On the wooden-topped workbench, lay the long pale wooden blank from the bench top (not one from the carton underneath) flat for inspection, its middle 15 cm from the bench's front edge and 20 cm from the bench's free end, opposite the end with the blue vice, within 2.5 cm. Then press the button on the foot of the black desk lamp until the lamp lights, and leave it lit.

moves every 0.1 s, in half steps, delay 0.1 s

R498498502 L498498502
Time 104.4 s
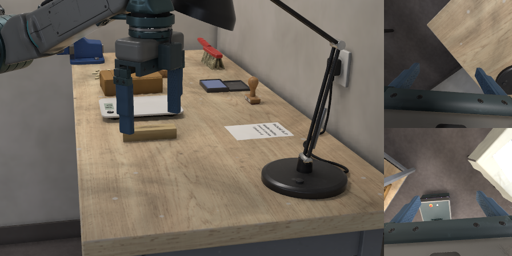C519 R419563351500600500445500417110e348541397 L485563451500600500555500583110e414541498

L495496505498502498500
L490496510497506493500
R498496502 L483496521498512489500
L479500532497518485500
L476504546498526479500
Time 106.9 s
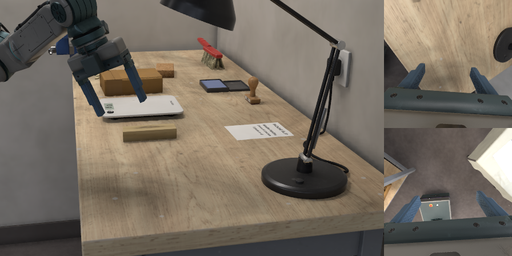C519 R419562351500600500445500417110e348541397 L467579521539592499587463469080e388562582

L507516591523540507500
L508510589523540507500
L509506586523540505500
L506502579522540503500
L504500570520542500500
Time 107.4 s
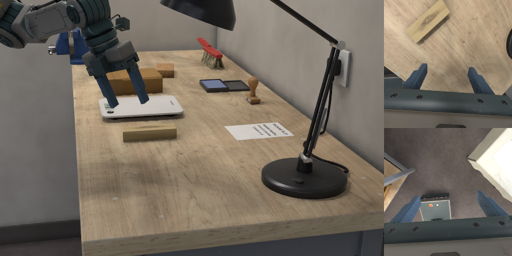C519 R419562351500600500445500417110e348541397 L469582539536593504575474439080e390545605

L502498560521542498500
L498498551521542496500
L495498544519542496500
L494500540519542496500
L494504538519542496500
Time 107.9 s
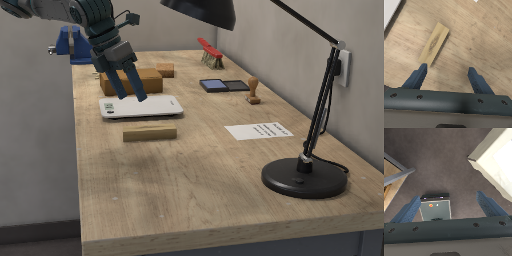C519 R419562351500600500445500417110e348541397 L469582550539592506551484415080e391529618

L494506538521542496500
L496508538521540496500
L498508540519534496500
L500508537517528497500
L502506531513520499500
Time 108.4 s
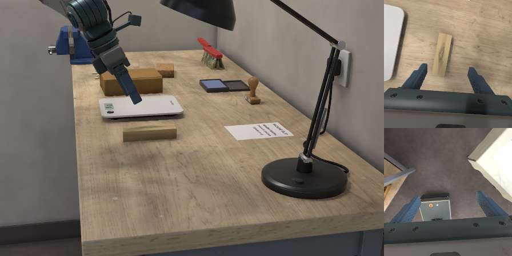C519 R419562351500600500445500417110e348541397 L469585559544590508526496403080e392516625

L500502520508512500500
L500500510
hold
hold
hold
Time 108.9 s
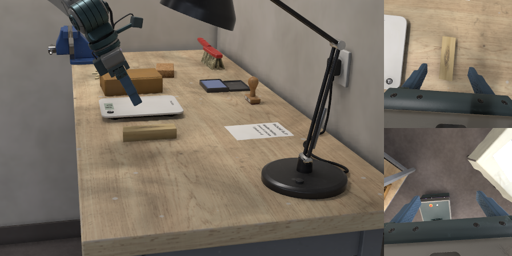C519 R419562351500600500445500417110e348541397 L469585561544589509520500402080e392513626

hold
hold
L494494501
L494492501
L494492501
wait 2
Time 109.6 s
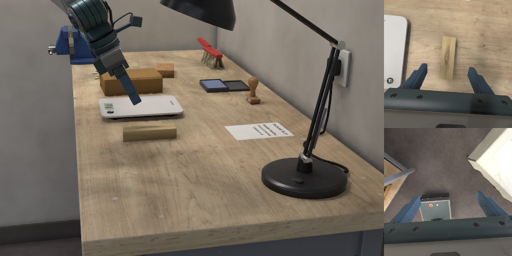C519 R419562351500600500445500417110e348541397 L469585561544589509520500402080e393512627

hold
L500508502500500502500
L505522503499500506500
L515544505498502510500
L523562507497502514500
L525572505497502514500
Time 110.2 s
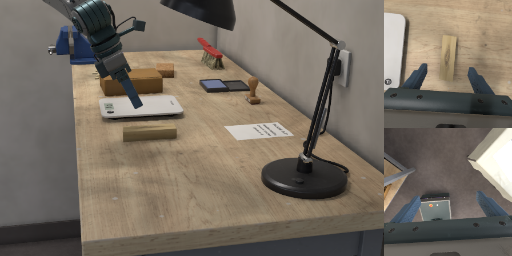C519 R419562351500600500445500417110e348541397 L471590562540591508520500402080e390522623

L525572505497502514500
L520560502
L516548503499500506500
L510538502
L508530502
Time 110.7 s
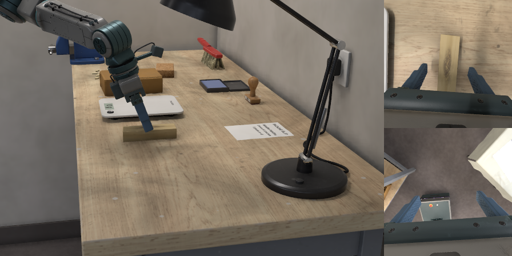C519 R419562351500600500445500417110e348541397 L476604563533594506519500402080e387538614

L504518501
hold
hold
L498496500500500500460
L498496500500500500460
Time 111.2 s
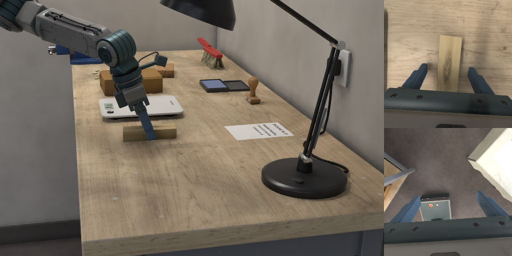C519 R419562351500600500445500417110e348541397 L477608563533594506519500402080e386540612

L498496500500500500460
L496496499500500500460
L496498499500500500460
L496498499500500500460
hold
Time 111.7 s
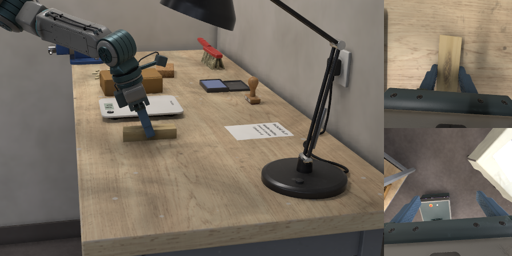C519 R419562351500600500445500417110e348541397 L477608563532594506519500402039e386540612

hold
L498496500
L498490500
L499482496
L499468494
L498460489
L498460491
L498468491
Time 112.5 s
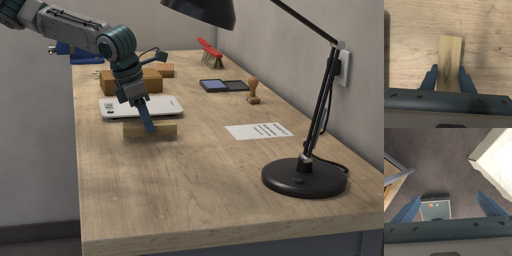C519 R419562351500600500445500417110e348541397 L478603562532594506519500402039e388538613

L499478496
hold
hold
hold
L497496487
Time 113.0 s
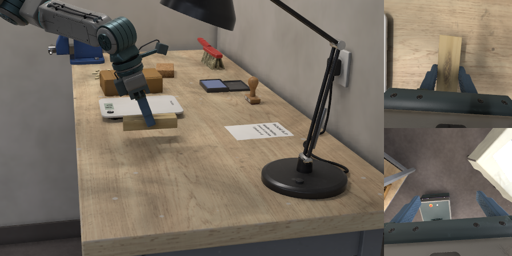C519 R419562351500600500445500417110e348541397 L478600561532594506519500402039e389536614

L500496471
L503496446500500498500
L506498422
L510498396
L513498380
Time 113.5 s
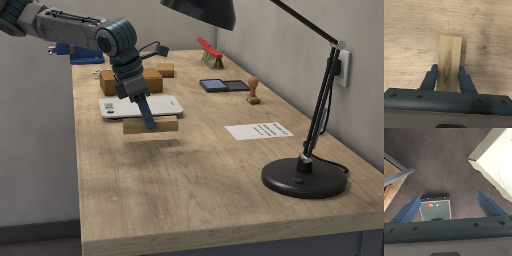C519 R419562351500600500445500417110e348541397 L479600552533594506519500402039e389549601

L513498370
L514498366
L512498364
L512498366
L513498368
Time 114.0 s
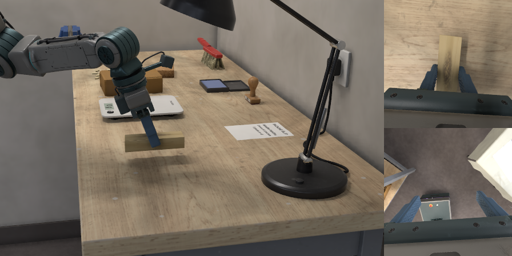C519 R419562351500600500445500417110e348541397 L483601524533594506519500402039e391566568

L512498376
L510498394
L507502416
L503514446
L500526469
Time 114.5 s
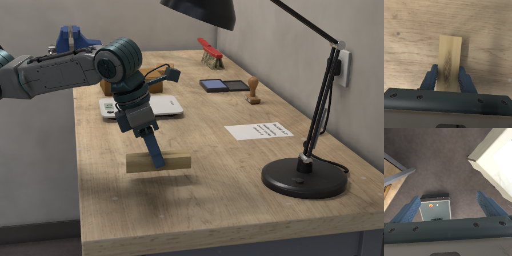C519 R419563351500600500445500417110e348541397 L485602501533594507519500402039e392569544

L498530489
L499526496500500498526
hold
hold
hold
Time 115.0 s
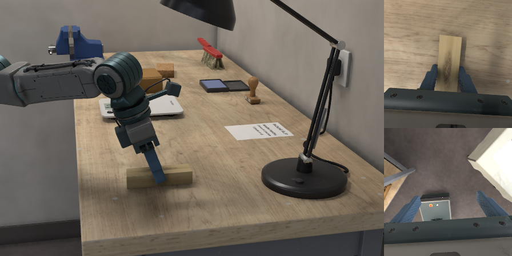C519 R419562351500600500445500417110e348541397 L486607498533594507519500402056e391570542

L498498502
hold
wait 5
R498504502
R498512502e502512498 Le506512499
R498524502e502524498 L498496500e511524498
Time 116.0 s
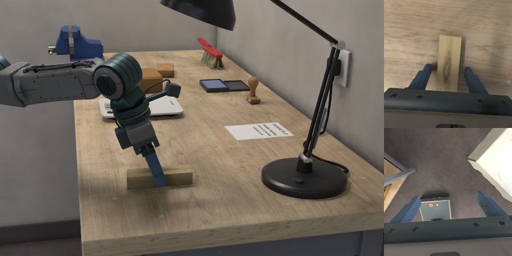C519 R419563351500600500445500417110e348542398 L486607499533594507519500402065e391570542

R498532500e503534496 Le513532499
R498536500e502536498 Le515534499
R498536500e502536498 Le515532499
R498530502e502530498 L498498502e513528499
R496518501e502520498 Le509520498
